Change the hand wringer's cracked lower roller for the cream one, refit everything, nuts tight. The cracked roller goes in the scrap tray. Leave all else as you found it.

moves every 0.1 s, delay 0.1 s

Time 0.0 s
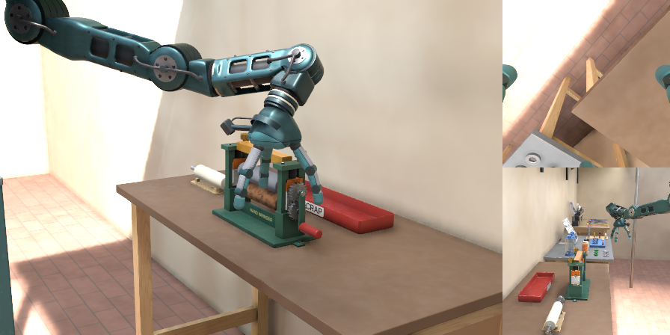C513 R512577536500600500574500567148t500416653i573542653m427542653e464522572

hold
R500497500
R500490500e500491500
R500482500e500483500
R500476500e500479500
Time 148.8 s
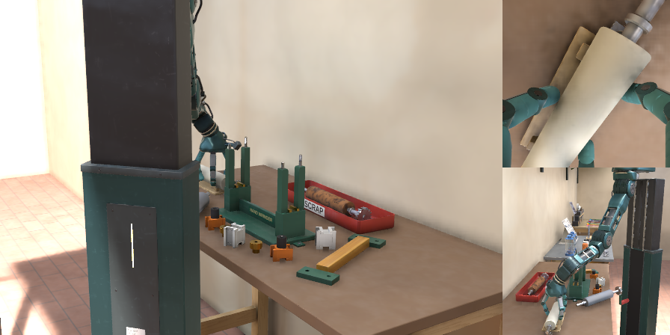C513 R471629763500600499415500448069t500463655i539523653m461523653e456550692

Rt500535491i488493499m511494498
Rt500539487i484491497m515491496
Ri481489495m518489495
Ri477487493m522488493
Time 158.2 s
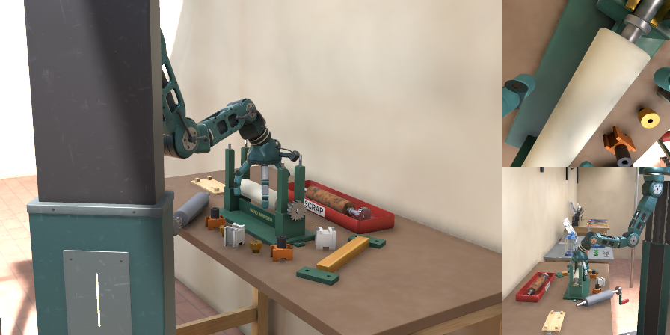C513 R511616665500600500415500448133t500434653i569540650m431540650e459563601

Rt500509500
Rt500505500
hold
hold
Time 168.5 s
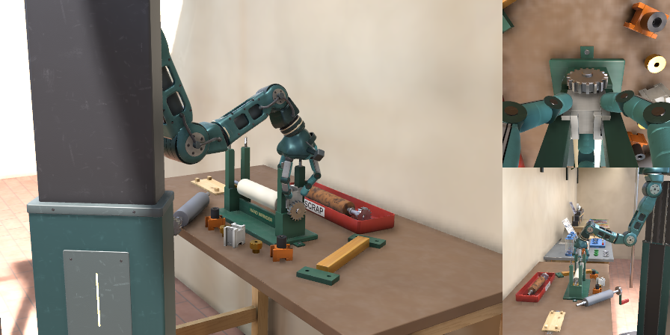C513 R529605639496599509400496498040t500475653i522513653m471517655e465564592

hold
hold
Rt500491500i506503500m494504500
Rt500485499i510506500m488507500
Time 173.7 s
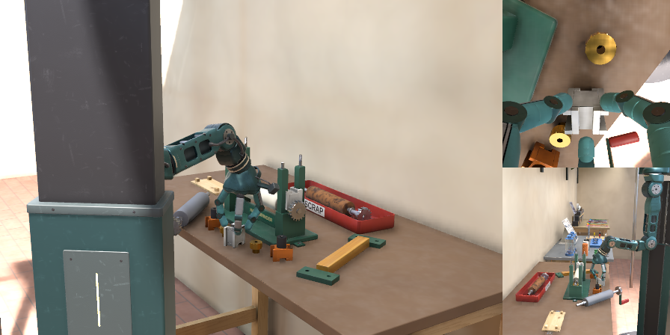C513 R494626631493600504411496454046t500475653i522513652m463521652e439571571

R500503500501500500500
R500500500
hold
Rm510494500
Rm509495502
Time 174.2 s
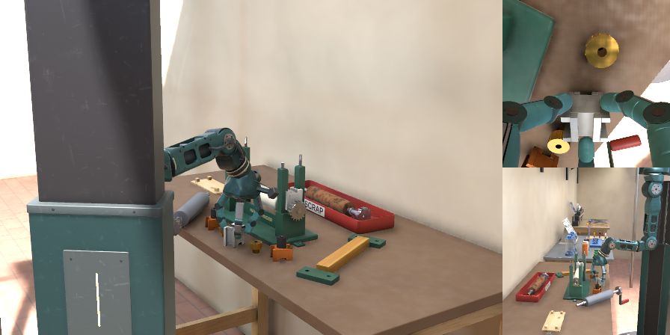C513 R494628631493600505411496454046t500474653i522513652m463521652e439571571

Rm509495502
Rm509495501
Rt500500499m510494500
Rt500501499m511493499
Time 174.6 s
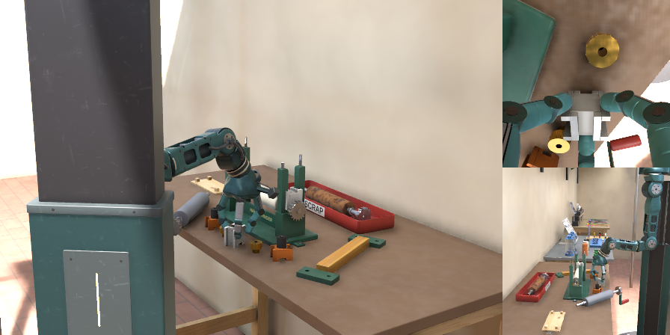C513 R494628631493600505411496454041t500474653i522513653m470517655e439571571

hold
Rt500502499i499499499
Rt500503499i498499499
Rt500504499
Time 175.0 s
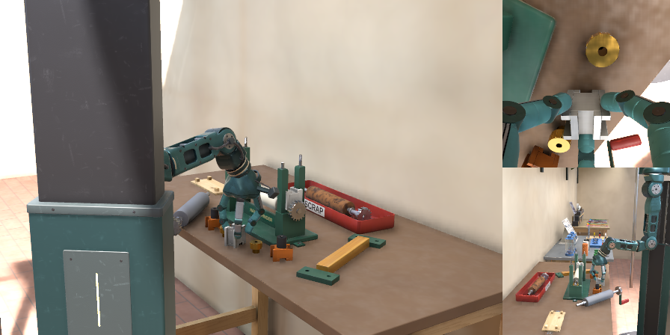C513 R494628631493600505411496454040t500474652i523513653m471517656e439571571

hold
hold
R500495500
R500487501
R499475508500501500500
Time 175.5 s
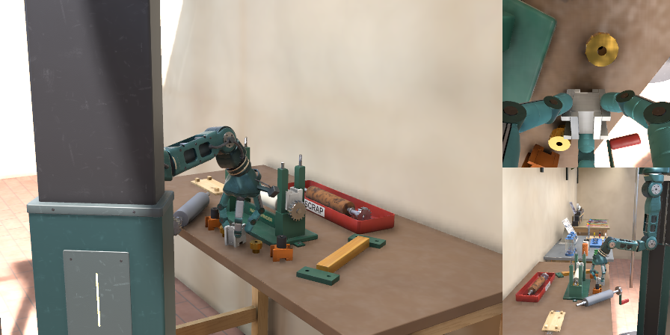C513 R494626631493600505411496454040t500475652i522513652m471517656e439571571

R499464517500502500500
R497460526499503500500
R496461531499504500500
R495460531500507500500
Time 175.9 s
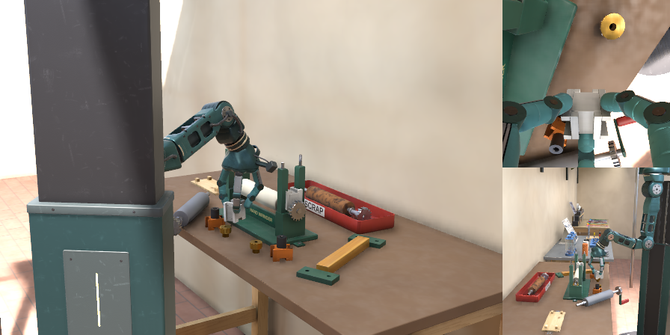C513 R494611640493600505409496458040t500475652i522513652m471517656e443570576

R495459530500509501500
R496461533500510501500
R498464536500510500500
R500468540500509500500
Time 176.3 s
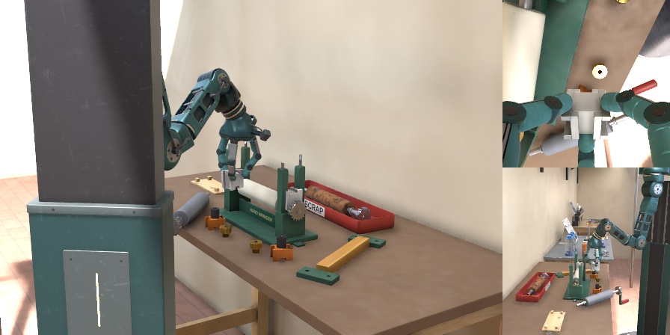C513 R492594654494600506405496470040t500475652i522513652m471517656e450568591

R501471542500508500500
R502473543500507500500
R502474543500507500500
R502474544501507500500
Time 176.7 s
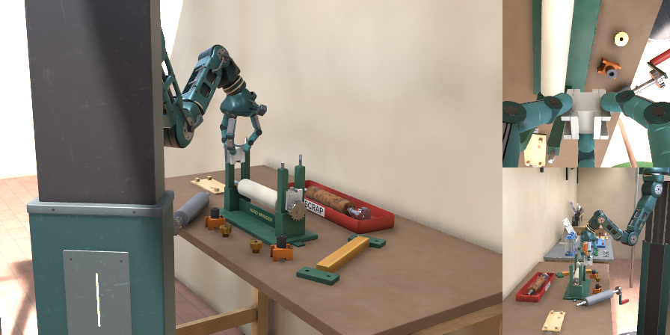C513 R492582672495600507402496482040t500475652i522513652m471517656e456559610

R502475544501507500500
R502478543501506500500
R502482539500506500500
R502494527500505500500
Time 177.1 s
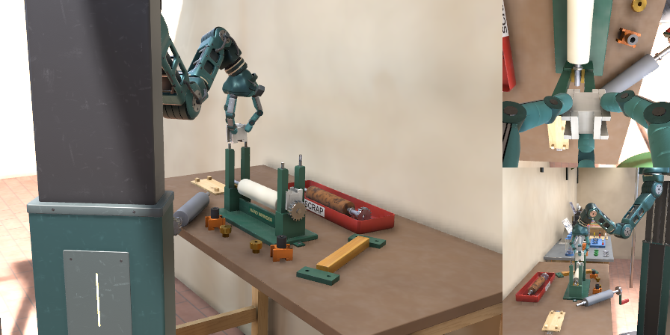C513 R493572691495600507400496492040t500475652i522513652m471517656e459546628

R501506514501503500500
R500516504501502500500
R500518500
R500512499
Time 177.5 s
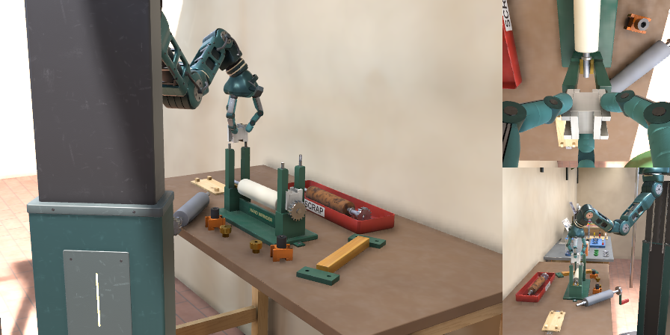C513 R494575697495600508400496497040t500475652i522513652m471517656e460541633

R500504500
hold
R500500500
hold
R500501498502500501500
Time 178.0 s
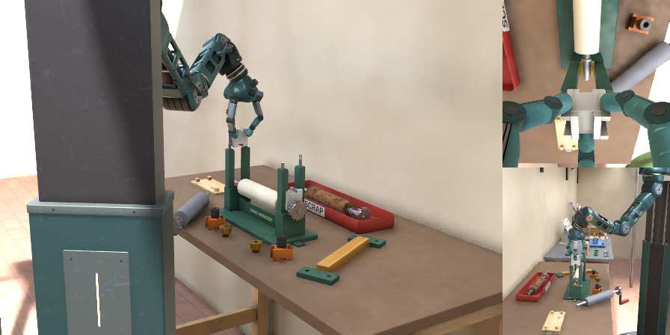C513 R494577697496600508400496497040t500475652i522513652m471517656e459542633

R501503498503501502500
R501506498
R500509499501500501500
R499507500
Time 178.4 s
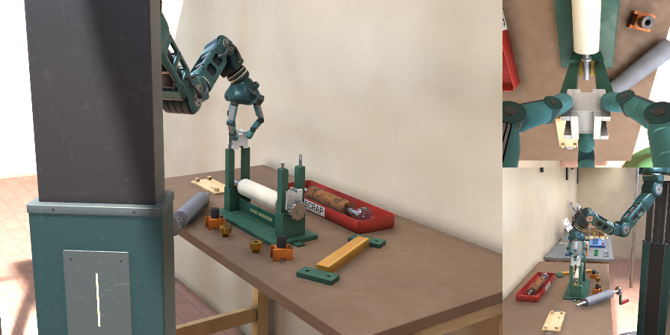C513 R494579696494599511400494497040t500475652i522513652m471517656e460543631

hold
hold
hold
R500510500
R501522500
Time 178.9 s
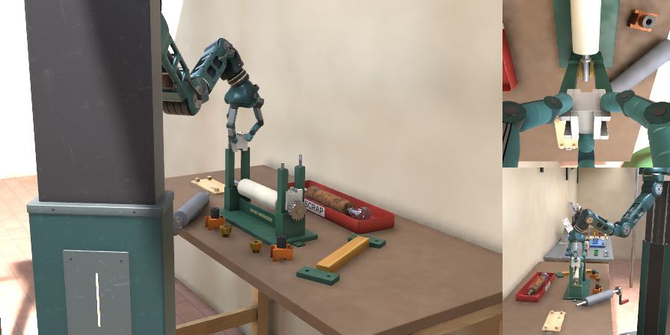C513 R494581696493599511400494497040t500475652i522513652m471517656e460544630

R500531500
R500534500
R500536499
R500534500
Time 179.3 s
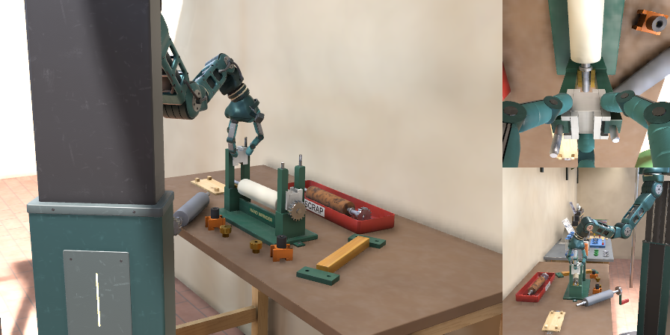C513 R494593696493599511400494497040t500475652i522513652m471517656e459546628

R500528500t500500501i499500500
R500519500
R500509500i499499500
R500502500t500501499i498499500
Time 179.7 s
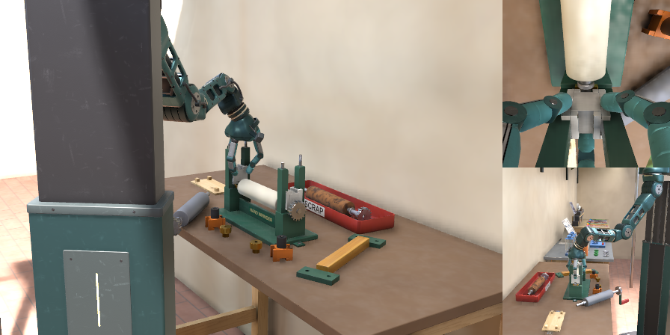C513 R494605696493599511400494497040t500474653i523513653m471517656e459547627

Ri497498500
Rt500502498
Rt500490500i506504500m494504500
Rt500484500i509505499m489506500
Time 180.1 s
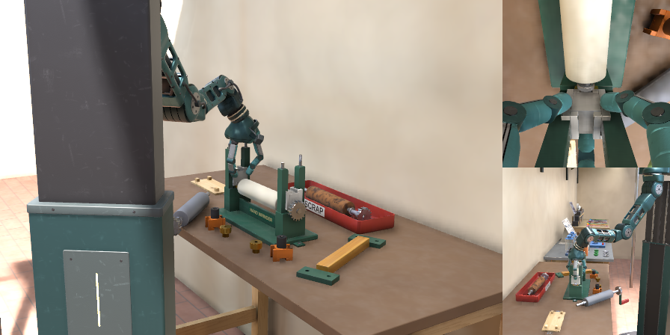C513 R494605696493599511400494497040t500474653i522513653m471517656e459547627

Rt500483500m488507500
Rt500493500i506504499m492505499
Rt500504500i501501500m499500498
Rt500508500i499499500m502499497
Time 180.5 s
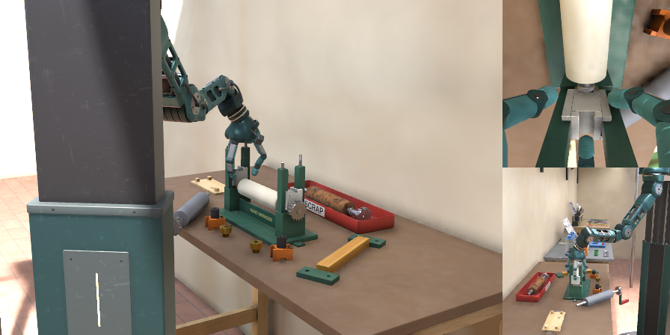C513 R494606696493599511400494497065t500458652i530517652m460523656e459548627

Rt500507500m503498497
Rt500504500i498499500
hold
hold
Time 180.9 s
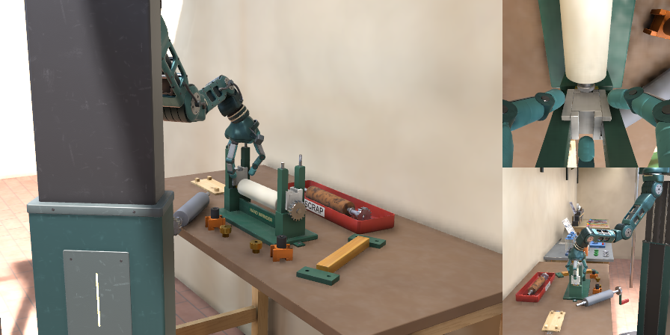C513 R494605696493599511400494497056t500467653i529517652m463521653e459548627

hold
R500487500t500492500i507504500m501499500
R500473500t500486500i512507500m496502500
R500462500t500482500i516509500m491505500
R500456499t500482500i517510500m486508500
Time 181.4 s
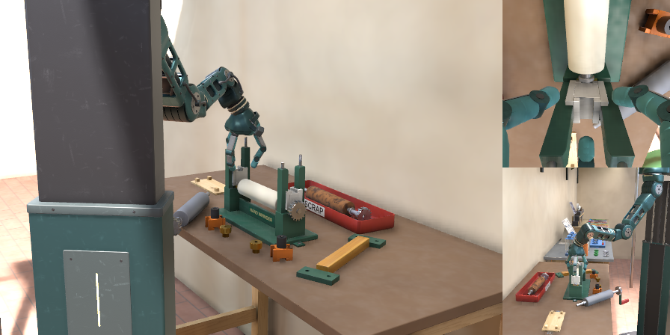C513 R494598696493599511400494497068t500457653i536521652m462522653e459547627

R500453500t500482500i517510500m484509500
R499456500t500482500i517510500m484509500
R495466498499501500500t500485500i513508500m487508500
R488478495498503499500
